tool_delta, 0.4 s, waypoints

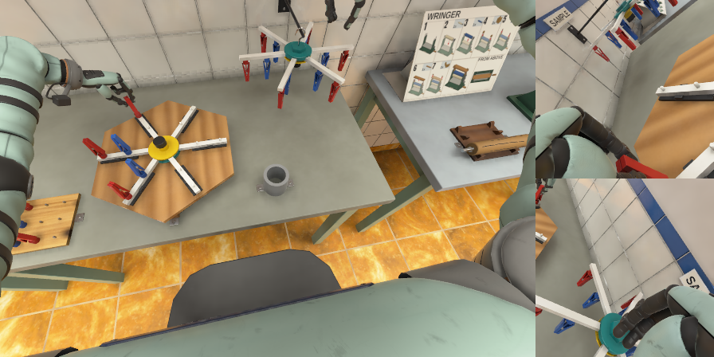R 157 236 512, 0 100 0, -71 0 70, 26, tips 13 20 105, 18 59 105, 3 59 105. L -393 438 483, 11 99 9, -72 14 -68, 0, tips 13 -32 104, 14 -51 106, 5 -38 53. Base. Camera 587, 1 88 48, 100 -2 0

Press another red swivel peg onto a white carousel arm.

R500501500500500500499t500500500i500500500m500500500 L500500500500500500505t500504500i500495500m500500500
